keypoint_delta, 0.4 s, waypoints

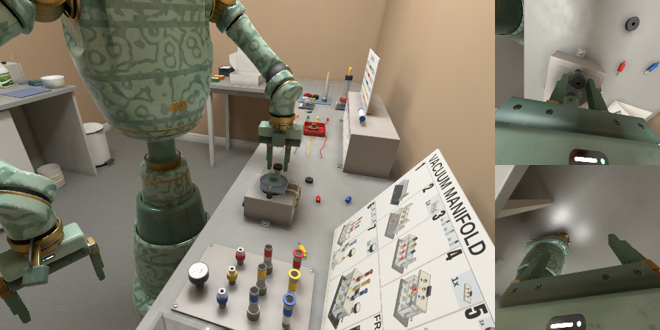R -326 446 319, 0 100 0, -71 0 -70, 110. L 92 367 666, 0 100 -1, 98 0 -21, 34. Base. Camera 1282, 1 48 88, 100 -2 0

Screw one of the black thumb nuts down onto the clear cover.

R499499500 L500500499493500551507500452 B500500500
